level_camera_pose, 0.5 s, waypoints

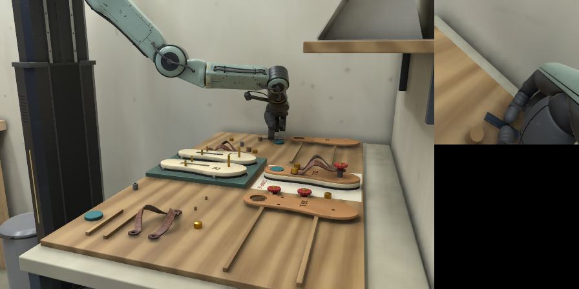R 198 333 1367, 0 100 0, 20 0 98, 0, tips 22 42 129, 25 68 131, 8 52 77, -13 50 69. Base. Camera 343, 0 25 97, 100 0 0
R550583592500600500520500598000t500500500i500500500m500500500r500500500 B500500500

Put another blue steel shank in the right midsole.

R547576587500600500535500594000t500505498i501496498m500502499r500501498
